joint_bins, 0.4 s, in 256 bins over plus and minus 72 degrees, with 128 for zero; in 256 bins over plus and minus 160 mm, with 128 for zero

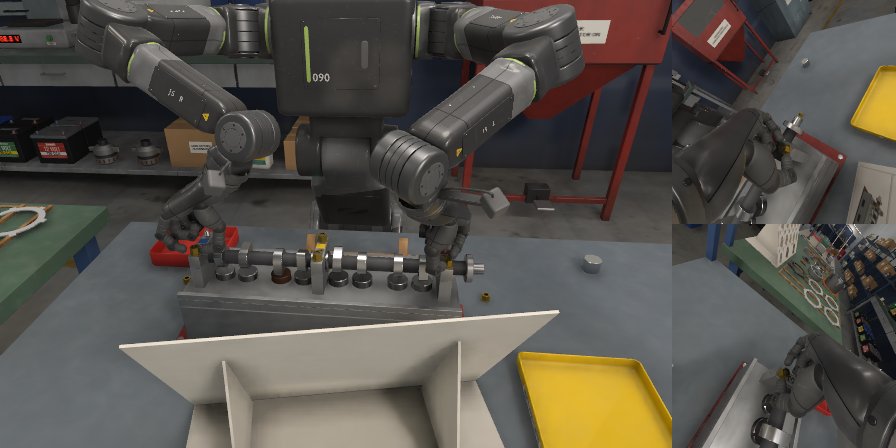R joints 101 22 -117 92 85 -101 157, 471 -189 157, 0 0 -100, 1 -100 0, 13, tips 18 27 107, 17 66 108, 7 44 74, -10 40 66, -21 39 60. L joints 96 21 -114 68 113 -108 -166, 467 202 159, 0 0 -100, 87 -49 0, 12, tips 17 -28 106, 18 -66 107, 6 -44 74, -10 -40 66, -22 -39 60. Torso joints 342. Base. Camera 1079 128 582, -86 -13 -50, -13 99 -2

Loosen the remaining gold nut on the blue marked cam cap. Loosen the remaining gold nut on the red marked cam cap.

128 128 128 128 128 128 128 14 128 132 128 129 122 128 128 128 128 128 128 128 128 128 128 128 128 128 128 128 128 128 14 128 124 128 128 132 128 128 128 128 128 128 128 128 128 128 128 128 128 128
